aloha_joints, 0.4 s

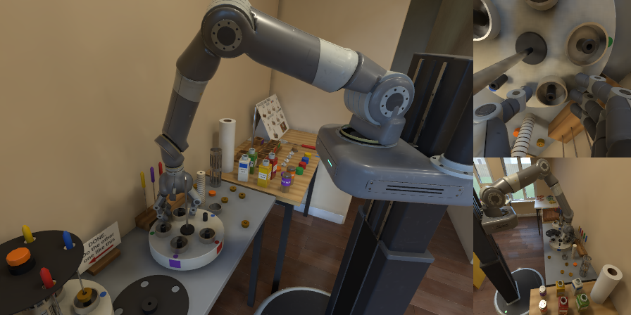R joints -12 65 -24 97 31 31 -49, 593 -99 87, -2 -10 -100, 99 10 -2, 64, tips 0 -46 177, 30 46 178, 0 41 178, -30 46 178. Torso joints 933. Base. Camera 369 643 677, 3 -90 -44, -100 -6 5
[-0.204, 1.130, -0.427, 1.693, 0.546, 0.541, -0.863, 0.42, 0.000, -0.046, 0.177, 0.030, 0.046, 0.178, 0.000, 0.041, 0.178, -0.030, 0.046, 0.178, 0.933, 0.000, 0.000, 0.000]

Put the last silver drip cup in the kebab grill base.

[-0.226, 1.053, -0.523, 1.749, 0.593, 0.672, -0.657, 0.44, 0.000, -0.046, 0.176, 0.030, 0.044, 0.178, 0.000, 0.044, 0.178, -0.030, 0.044, 0.178, 0.933, 0.000, 0.000, 0.000]
